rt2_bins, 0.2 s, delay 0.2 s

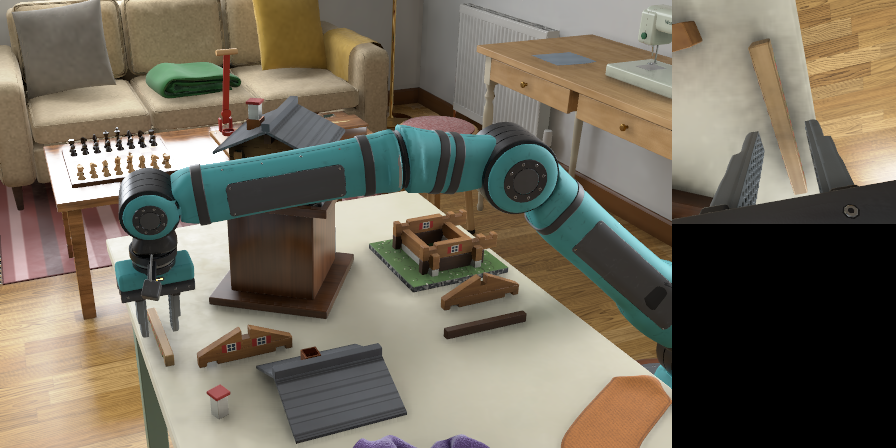R 1050 15 33, 3 -14 -99, 97 23 0, 36. Base. Camera 945 1125 713, -14 -89 -42, -99 16 0

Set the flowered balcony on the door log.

0 128 128 127 128 128 128 171 128 128 128
